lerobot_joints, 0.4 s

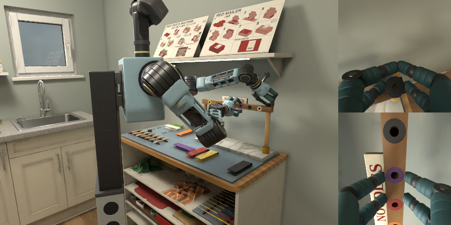R joints 41 -4 -66 75 -46 -34 -101, 600 183 1146, 87 50 1, 1 0 -100, 21, tips 19 -18 131, 19 19 131, -19 19 131, -19 -18 130. L joints 74 5 -63 67 21 -81 151, 700 36 1188, 76 12 -65, 15 -99 0, 0, tips 19 9 125, 19 -1 122, -19 -19 130, -19 20 130. Torso joints 841. Base. Camera -85 -911 1368, 25 95 -20, 96 -26 -2
{"right_j1.pos": 41.4, "right_j2.pos": -3.6, "right_j3.pos": -65.5, "right_j4.pos": 75.0, "right_j5.pos": -45.9, "right_j6.pos": -34.4, "right_j7.pos": -100.5, "right_grip.pos": 19, "right_thumb_x.pos": 18.6, "right_thumb_y.pos": -17.9, "right_thumb_z.pos": 130.8, "right_index_x.pos": 18.6, "right_index_y.pos": 19.0, "right_index_z.pos": 130.7, "right_middle_x.pos": -18.6, "right_middle_y.pos": 18.9, "right_middle_z.pos": 130.7, "right_ring_x.pos": -18.6, "right_ring_y.pos": -17.9, "right_ring_z.pos": 130.3, "left_j1.pos": 73.6, "left_j2.pos": 5.5, "left_j3.pos": -63.5, "left_j4.pos": 67.3, "left_j5.pos": 20.7, "left_j6.pos": -80.5, "left_j7.pos": 150.7, "left_grip.pos": 0, "left_thumb_x.pos": 18.6, "left_thumb_y.pos": 8.8, "left_thumb_z.pos": 125.0, "left_index_x.pos": 18.6, "left_index_y.pos": -0.8, "left_index_z.pos": 121.8, "left_middle_x.pos": -18.6, "left_middle_y.pos": -19.1, "left_middle_z.pos": 129.6, "left_ring_x.pos": -18.6, "left_ring_y.pos": 20.4, "left_ring_z.pos": 129.8, "t1.pos": 840.8, "forward.pos": 0.0, "left.pos": 0.0, "turn_left.pos": 0.0}

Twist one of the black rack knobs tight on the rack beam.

{"right_j1.pos": 41.4, "right_j2.pos": -3.6, "right_j3.pos": -65.5, "right_j4.pos": 74.3, "right_j5.pos": -46.2, "right_j6.pos": -33.9, "right_j7.pos": -100.2, "right_grip.pos": 5, "right_thumb_x.pos": 18.6, "right_thumb_y.pos": 12.3, "right_thumb_z.pos": 115.6, "right_index_x.pos": 18.6, "right_index_y.pos": -25.7, "right_index_z.pos": 98.8, "right_middle_x.pos": -18.6, "right_middle_y.pos": -26.1, "right_middle_z.pos": 98.7, "right_ring_x.pos": -18.6, "right_ring_y.pos": 28.1, "right_ring_z.pos": 89.5, "left_j1.pos": 70.3, "left_j2.pos": 19.3, "left_j3.pos": -56.2, "left_j4.pos": 70.0, "left_j5.pos": 59.6, "left_j6.pos": -58.2, "left_j7.pos": 93.3, "left_grip.pos": 19, "left_thumb_x.pos": 18.6, "left_thumb_y.pos": 23.6, "left_thumb_z.pos": 129.7, "left_index_x.pos": 18.6, "left_index_y.pos": -20.0, "left_index_z.pos": 129.0, "left_middle_x.pos": -18.6, "left_middle_y.pos": -18.0, "left_middle_z.pos": 128.7, "left_ring_x.pos": -18.6, "left_ring_y.pos": 17.7, "left_ring_z.pos": 128.8, "t1.pos": 840.7, "forward.pos": 0.1, "left.pos": -0.1, "turn_left.pos": 0.0}
